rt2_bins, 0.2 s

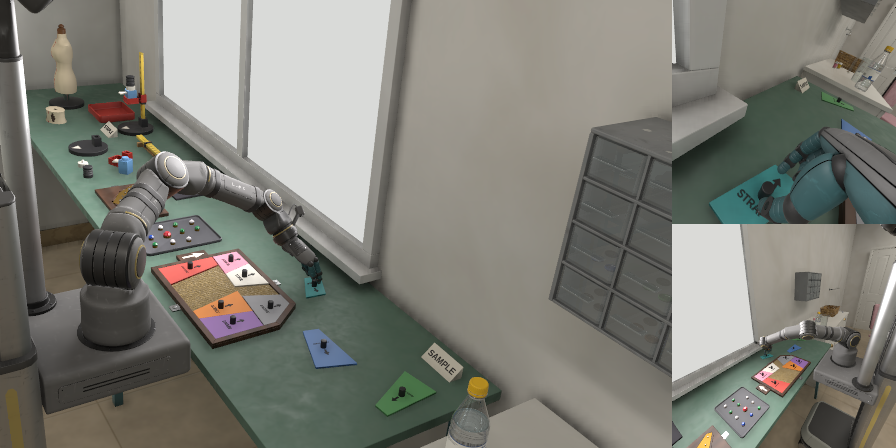R 600 122 797, 38 2 -93, 5 -100 0, 19, tips 12 17 105, 13 61 105, 6 36 62. Base. Camera -314 -1219 1739, 53 73 -44, 83 -55 9

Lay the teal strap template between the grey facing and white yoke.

0 131 129 121 128 128 128 220 128 133 128 128 124 128 128 128 128 128 128 128
